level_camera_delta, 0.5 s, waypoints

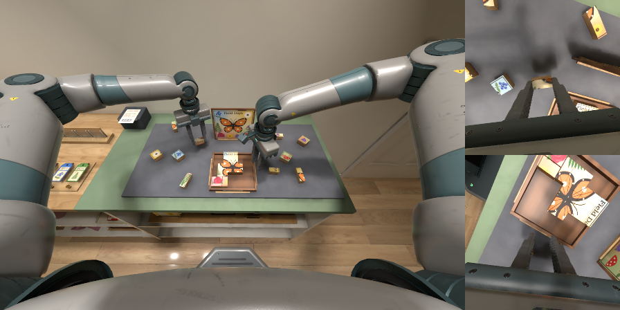R 102 530 365, 0 100 0, -38 0 92, 34. L -154 522 490, 0 100 1, 91 0 42, 42. Base. Head 0 52. Camera 606, 0 79 61, 100 0 0

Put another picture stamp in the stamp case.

R624500499500409499500 L645495417500415500490 B500500500
